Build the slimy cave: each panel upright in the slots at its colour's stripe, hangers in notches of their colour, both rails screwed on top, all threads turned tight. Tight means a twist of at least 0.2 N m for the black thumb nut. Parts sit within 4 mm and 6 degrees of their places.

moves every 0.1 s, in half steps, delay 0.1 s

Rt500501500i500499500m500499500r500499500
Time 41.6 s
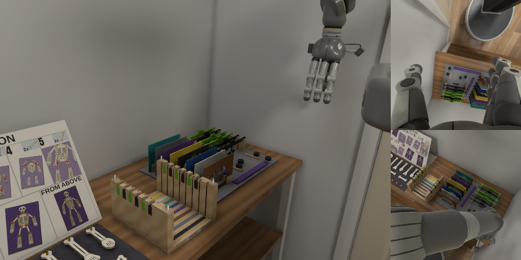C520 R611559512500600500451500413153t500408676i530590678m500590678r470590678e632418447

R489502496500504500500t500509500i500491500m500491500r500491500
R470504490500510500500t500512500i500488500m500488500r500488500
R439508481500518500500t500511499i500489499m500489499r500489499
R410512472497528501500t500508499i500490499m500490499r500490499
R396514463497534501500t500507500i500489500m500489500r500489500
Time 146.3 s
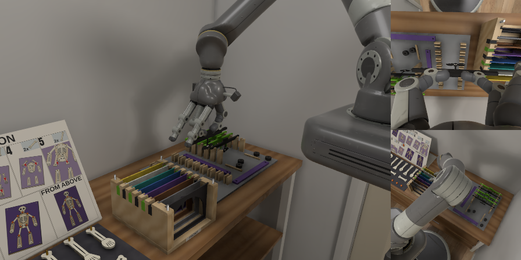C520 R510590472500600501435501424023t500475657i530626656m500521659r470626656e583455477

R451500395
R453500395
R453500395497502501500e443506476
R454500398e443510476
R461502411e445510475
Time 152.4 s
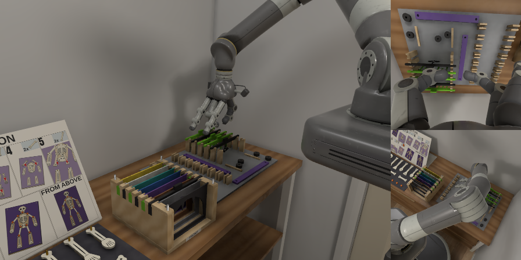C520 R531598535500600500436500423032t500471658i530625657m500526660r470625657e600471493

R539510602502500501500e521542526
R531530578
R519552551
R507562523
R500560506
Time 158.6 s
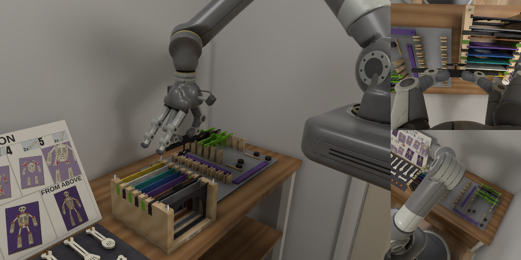C520 R491590459501600501435501424023t500475657i530626656m500521659r470626656e569459474

R451500401497502501500
R459502416e453512478
R467506434e459514484
R479516461e469516492
R492526485e481516500
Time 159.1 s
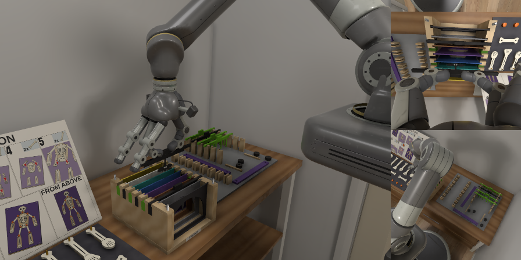C520 R483592441501600500434500425023t500475657i530626656m500521659r470626655e556462468

R501518498e492510504
Re499502502
hold
R500500500
hold
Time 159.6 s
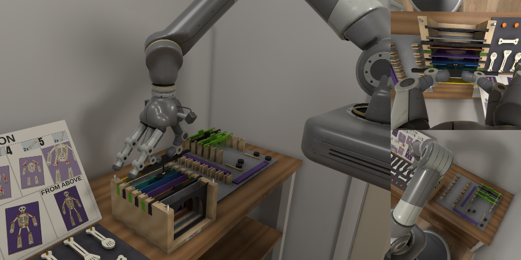C520 R483594441500600500434500425023t500475657i530626656m500521659r470626655e555463468

hold
hold
R503518499499500502500
R503538499496498505500
R503552499494498506500
R501556503494500506500
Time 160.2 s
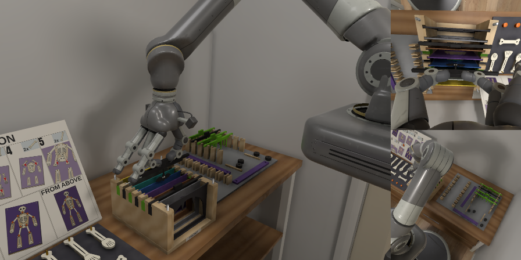C520 R483601440497600497435496424023t500475657i530626655m500521659r470626655e553467471

R502546501
R502530501e492522512
R503514503e499514510
R503506505500500500500e501504504
R501504503503500499500
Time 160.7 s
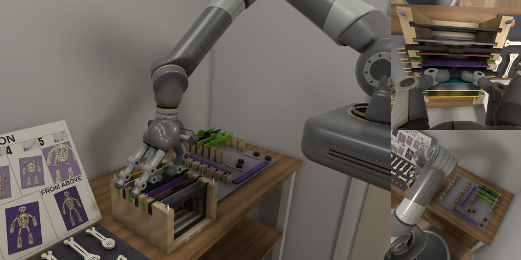C520 R483609441496600496435494425023t500475657i530626656m500521659r470626655e551472474

R500506500506500496500
R500508500506500494500
R501508498
hold
R500500500
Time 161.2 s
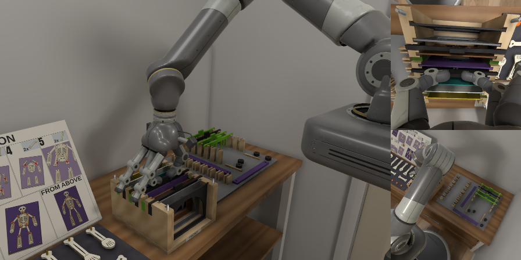C520 R483611441499600499434499424023t500475657i530626656m500521659r470626655e548472471

hold
hold
Rt500504499m500492497
Rt500501499m500497499
Rt500499500m500501500
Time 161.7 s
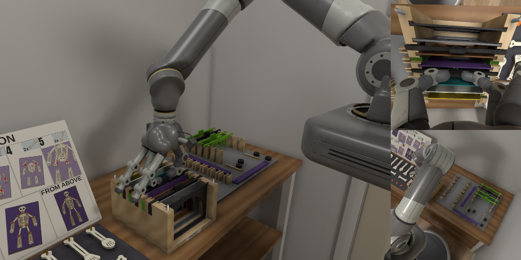C520 R483610441499600499435499424024t500475657i530626656m500522660r470626655e548472471

R500498500501500498500t500498500m500502500
Rt500497500m500503500
R500500500
hold
Ri500500501m500501500r500500501
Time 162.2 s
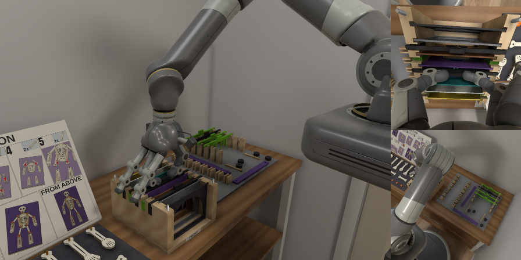C520 R483610441500600499435500424030t500472657i530626656m500525660r470626655e548472471

Ri500499501m500501500r500499501
Rt500499501m500501500
Rm500501500
Ri500503497r500503498
Ri500503497
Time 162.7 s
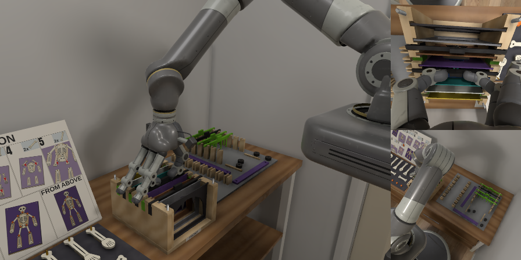C520 R483610441500600499435499424032t500471658i530622660m500526660r470623658e548472471

R500496500i500505496r500503497
R500476500r500501499
R503454503i500503497
R509444516
R516448535
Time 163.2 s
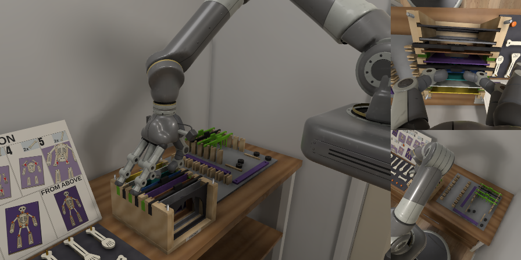C520 R484602442500600499435499424032t500471658i530625657m500526660r470625656e552467470

R528468568500500500500
R538488595
R544498606e561500539
R546500606e559504539
R546502606e556504534
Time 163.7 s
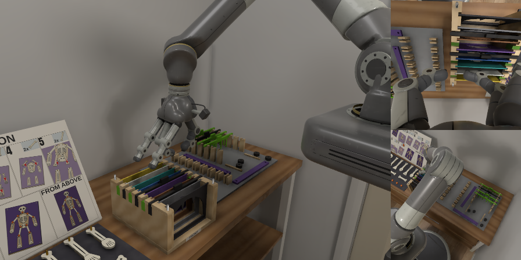C520 R494598466499600499435499424032t500471658i530625656m500526660r470625656e568464478

R546500608e553504531
R546500608e550506527
R544500608503498499500e548508527
R544500608
R544500608
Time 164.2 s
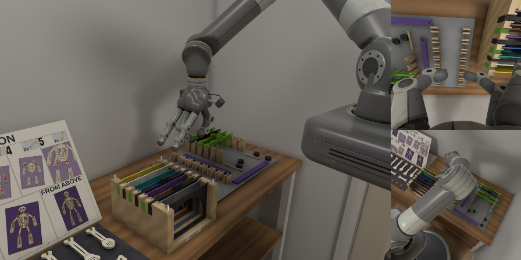C520 R506598496500600500436500424032t500471658i530625656m500526660r470625656e582466487

R544500606
R546500606
R546498608
R544500608e534528524
R544500608e532532525
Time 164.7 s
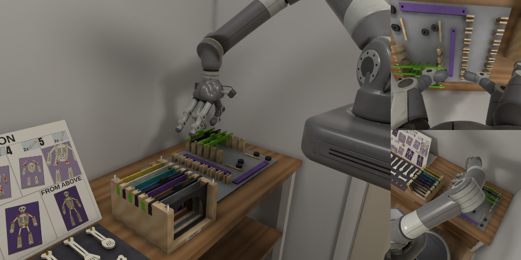C520 R519598526500600500435500424032t500471658i530625656m500526660r470625656e593472493

R544500606
R545504604
R541512596
R530532573
R518552548
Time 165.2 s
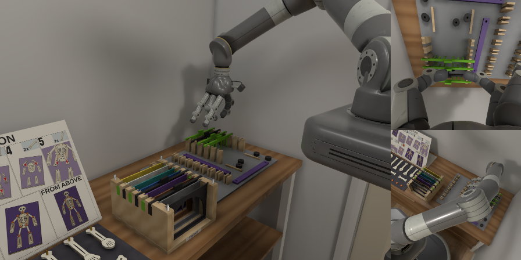C520 R530601552500600499435500424032t500471658i530625656m500526660r470625656e597482499

R508562522
R502560507
R500548500e498532512
R501536498
R500520500
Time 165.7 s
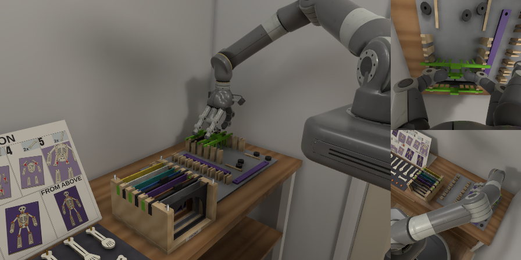C520 R531616555500600500435500424032t500471658i530625656m500526660r470625656e595492503

R498506499
hold
hold
hold
R498506499500498500500
R496514499
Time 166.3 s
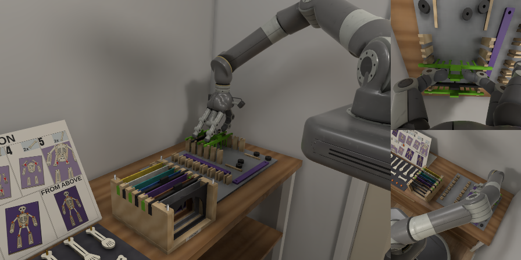C520 R530617555500600500436500423032t500471658i530625656m500526660r470625656e595493504

R498522499
R498524499
R500520500
R500514500
R500508500
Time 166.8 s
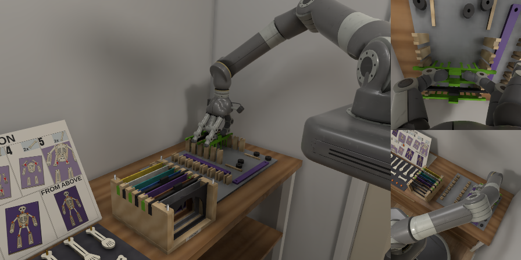C520 R530622555500600500436500423032t500471658i530625656m500526660r470625656e594497505

hold
hold
R501502498t500505500m500496500
R501504498m500495500
Rt500505500m500495500
Rt500504500m500495500
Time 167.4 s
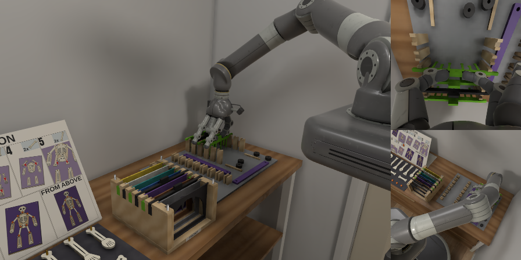C520 R530623555500600500436500423025t500475658i530625656m500523660r470625656e594497505

Rt500500499i500498502m500496498r500498502
Rt500503498i500493506m500492496r500493506
Rt500504497i500501499m500490495r500501499
Rm500491496
hold
hold
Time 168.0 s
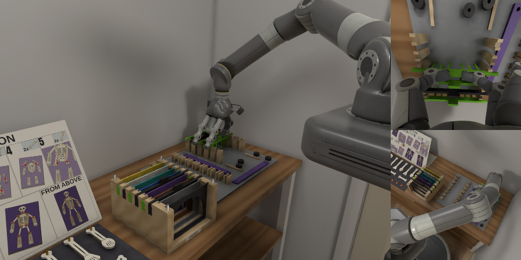C520 R530623555500600500436500423023t500475657i530624657m500521659r470624657e594497505

hold
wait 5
R500476500
R500448500
R500420500
R499404497
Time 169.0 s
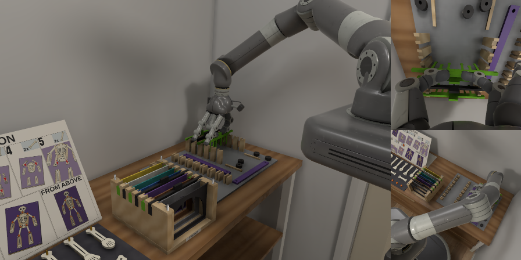C520 R530615555500600500436500423023t500475657i530626656m500521659r470626656e595490503

R497398491e517440476
R492402478e515442473
R483424450
R471448423
R464476401
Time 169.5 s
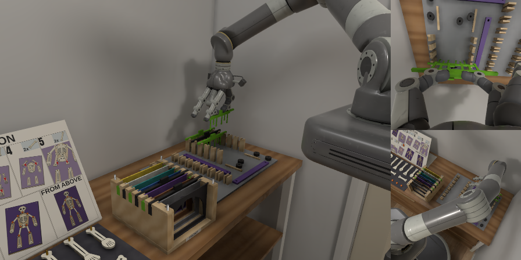C520 R527591547500600501436500423023t500475657i530626656m500521659r470626656e597473495

R461494392
R459500389500502500500e483468475
R459500389
R461500390
R459500389
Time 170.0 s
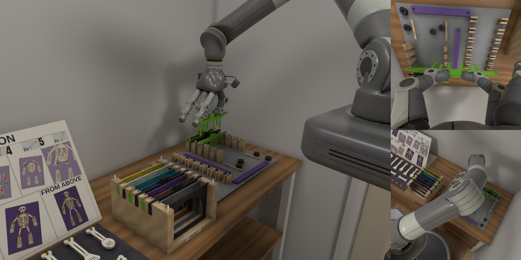C520 R516589514500600502435501424023t500475657i530626656m500521659r470626656e592463487

R459500389
R461500390e467484478
R461500390
R461500392
R459500389498502499500
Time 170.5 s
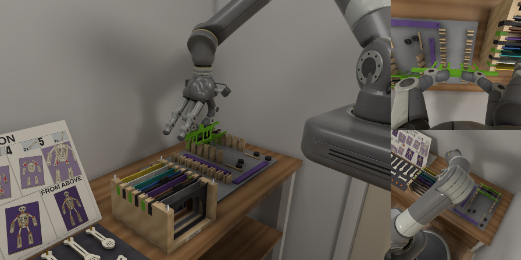C520 R506590487500600501435501424023t500475657i530626656m500521659r470626656e581458479

R459500389
R459500389
R461500390e453500476
R461500390
R462500392
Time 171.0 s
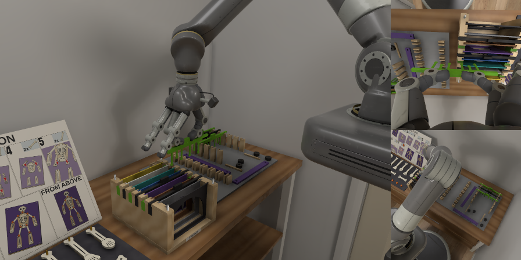C520 R494590453500600501434501425023t500475657i530626656m500521659r470626656e567457471

R467502404
R471506423
R482516454
R492522480
R499516496
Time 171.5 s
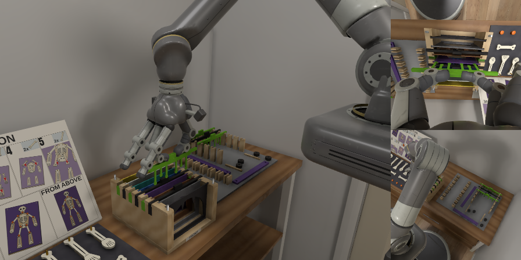C520 R488592436501600501435501424023t500475657i530626656m500521659r470626656e556459465

hold
R502500501499500502500
hold
hold
hold
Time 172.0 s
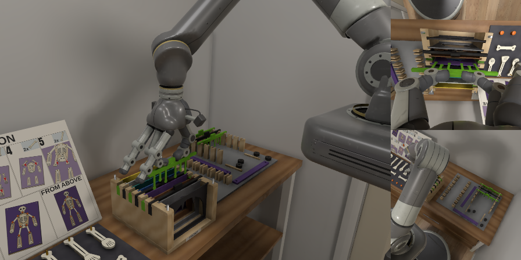C520 R488594436500600501435500424023t500475657i530626656m500521659r470626656e556459465

hold
R500518500497500501500
R500538500495502503500
R499554502492502504500e485534527
R499558502494500506500e485536527
R502546501
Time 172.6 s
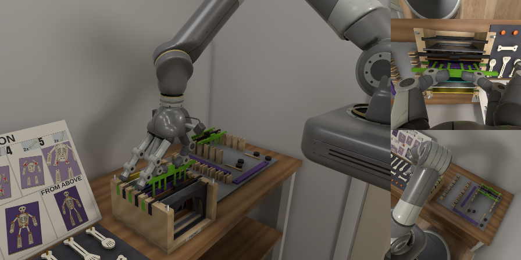C520 R488604436497600496434495425023t500475657i530626656m500521659r470626656e553466470

R503528499
R504514501
R503508505
R503506505503500499500
R500506500506500496500
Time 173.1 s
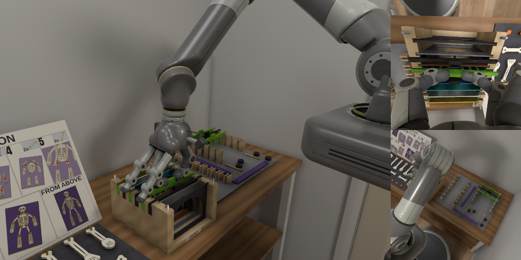C520 R488609437497600496434495425023t500475657i530626656m500521659r470626656e551468470

R499506497506500494500
R499506497504500495500
hold
hold
hold
